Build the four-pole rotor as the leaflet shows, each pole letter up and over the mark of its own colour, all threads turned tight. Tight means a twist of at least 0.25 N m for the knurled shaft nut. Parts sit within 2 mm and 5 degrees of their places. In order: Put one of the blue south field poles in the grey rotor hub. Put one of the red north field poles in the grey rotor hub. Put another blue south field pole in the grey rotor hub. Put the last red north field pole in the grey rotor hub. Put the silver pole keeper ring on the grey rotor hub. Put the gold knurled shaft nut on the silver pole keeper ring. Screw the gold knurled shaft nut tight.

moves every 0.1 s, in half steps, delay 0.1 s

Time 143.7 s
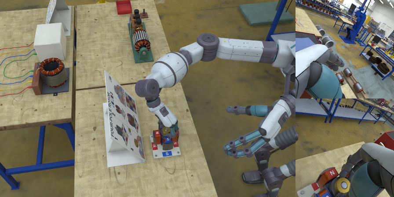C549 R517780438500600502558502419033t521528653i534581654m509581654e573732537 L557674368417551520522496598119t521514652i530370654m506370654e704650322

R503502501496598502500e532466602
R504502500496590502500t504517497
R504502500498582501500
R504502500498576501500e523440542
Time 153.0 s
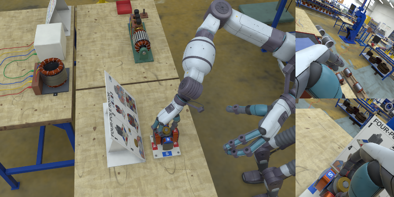C549 R517779438500600500409500459053t522522654i534594655m509597655e583697554 L557674368417551520522496598119t521514652i530370654m506370654e704650322

R500474496t500497500i499505500m500502500
R499448498t500501500
R505422506496500502500e519464517
R516412519492500506500
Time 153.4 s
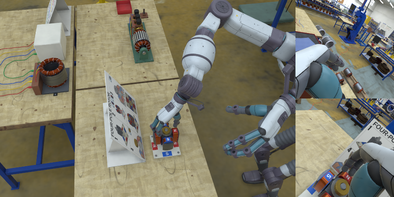C549 R517775438500600500410500457071t521512653i533604655m509604655e584696555 L557674368417552520521496598119t521514652i530370654m506370654e704650322

R534420539485498514500
R552442557479496521500
R562460568475496526500
R563470570472496525500e568534627
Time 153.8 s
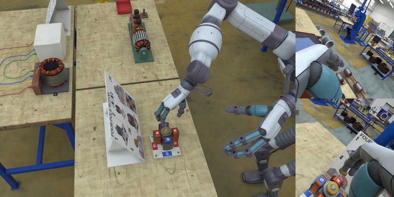C549 R523759444491599491411488456071t521512653i533603655m509604655e592692568 L557674367417551521522496598119t521514652i530370654m506370654e704650322

R560474564472496525500
R557476559474496524500
R551480551478496519500
R543486543481496516500
